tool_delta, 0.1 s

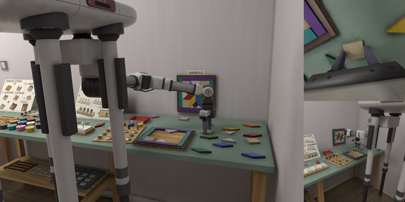R 294 458 1297, -1 100 -1, 56 1 83, 53. Base. Camera 479, -1 21 98, 100 4 0

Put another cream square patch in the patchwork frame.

R504496477500500498495 B500500500
